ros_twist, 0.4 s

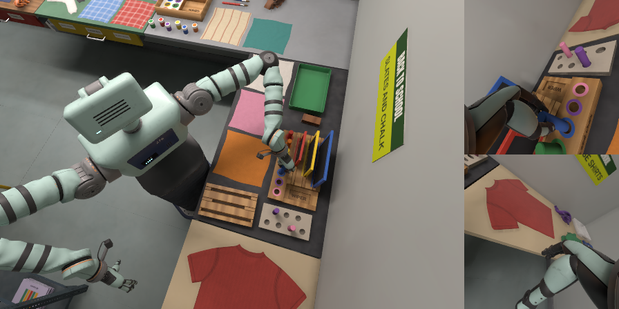R 345 -364 173, -12 0 -99, 99 0 -12, 81, tips 13 -10 103, 18 89 104, 3 90 105. L 444 368 105, -2 0 -100, -99 -14 2, 15, tips 13 -23 105, 18 -51 105, 3 -51 105. Base. Camera 546 46 1049, -30 19 -93, 66 75 -6

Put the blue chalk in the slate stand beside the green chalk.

right_twist: {linear: {x: 0.000, y: 0.000, z: 0.000}, angular: {x: 0.00, y: 0.00, z: 0.00}}
right_gripper: {position: 0.081}
right_thumb: {thumb_x: 0.000, thumb_y: 0.000, thumb_z: 0.000}
right_index: {index_x: 0.000, index_y: 0.000, index_z: 0.000}
right_middle: {middle_x: 0.000, middle_y: 0.000, middle_z: 0.000}
left_twist: {linear: {x: 0.001, y: 0.000, z: -0.027}, angular: {x: 0.00, y: 0.00, z: 0.00}}
left_gripper: {position: 0.001}
left_thumb: {thumb_x: 0.000, thumb_y: 0.000, thumb_z: 0.000}
left_index: {index_x: 0.000, index_y: 0.000, index_z: 0.000}
left_middle: {middle_x: 0.000, middle_y: 0.000, middle_z: 0.000}
cmd_vel: {linear: {x: 0.000, y: 0.000}, angular: {z: 0.000}}
